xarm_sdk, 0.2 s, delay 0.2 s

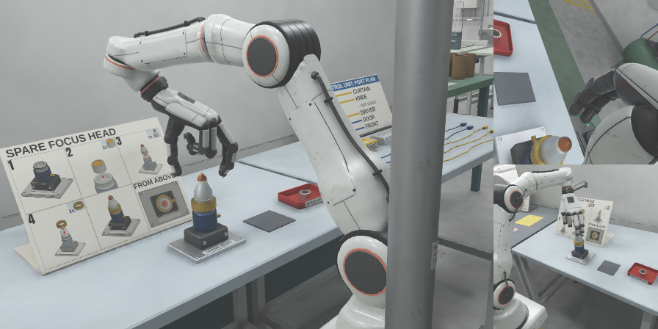R 573 -67 198, -1 0 -100, -74 -67 1, 85, tips 21 13 177, 34 119 178, 9 120 178, -14 56 93, -30 56 82. Base. Camera -292 634 543, 68 -67 -30, -71 -70 -5
arm.set_servo_cartesian([573.3, -66.9, 197.8, 179.7, 0.4, -47.6])
arm.set_gripper_position(529)
arm.move_thumb(21.0, 13.5, 176.9)
arm.move_index(34.1, 119.4, 177.8)
arm.move_middle(9.1, 119.7, 178.3)
arm.move_ring(-14.0, 56.4, 92.9)
arm.move_little(-30.4, 55.6, 82.1)
base.move(0.0, 0.0, 0.0)

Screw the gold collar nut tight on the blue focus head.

arm.set_servo_cartesian([535.6, -64.6, 249.9, 179.5, 0.5, -30.3])
arm.set_gripper_position(530)
arm.move_thumb(20.4, 12.9, 177.1)
arm.move_index(34.0, 119.7, 177.5)
arm.move_middle(9.1, 119.3, 177.6)
arm.move_ring(-14.0, 56.7, 94.0)
arm.move_little(-30.4, 55.6, 84.4)
base.move(-0.1, 0.0, 0.0)
